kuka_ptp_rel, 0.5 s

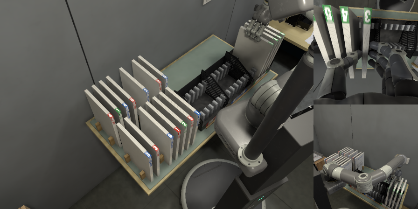R joints 83 76 90 89 -110 111 -138, 533 -356 322, -2 4 -100, -30 95 5, 19, tips 0 -22 175, 30 19 178, 0 20 178, -30 19 178. Torso joints 978. Base. Camera -269 612 1261, 53 -23 -82, -42 -91 -2

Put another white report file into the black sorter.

PTP_REL {A1 2.46, A2 -1.96, A3 5.86, A4 10.78, A5 1.27, A6 3.16, A7 8.02}
GRIP(19.6)
SET_thumb({thumb_x 0.0, thumb_y -0.1, thumb_z 1.0})
SET_index({index_x 0.0, index_y 1.3, index_z 0.2})
SET_middle({middle_x 0.0, middle_y 1.3, middle_z 0.1})
SET_ring({ring_x 0.0, ring_y 2.3, ring_z 0.2})
SET_torso({t1 -1.5})
